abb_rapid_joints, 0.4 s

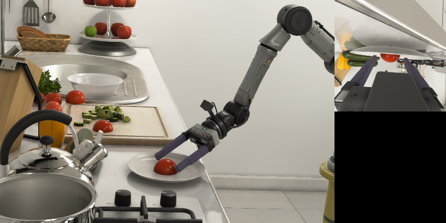R joints -1 24 22 113 143 46 14, 545 112 32, 78 45 -44, -50 87 0, 80. Camera 728 1441 530, -12 -96 -26, -99 11 7
MoveAbsJ [-0.8,24.0,21.9,113.3,143.0,46.5,13.8], vmax, fine, tool0;
g_MoveTo 80.0;

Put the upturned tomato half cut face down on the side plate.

MoveAbsJ [2.3,13.0,17.3,120.3,133.1,41.0,23.5], vmax, fine, tool0;
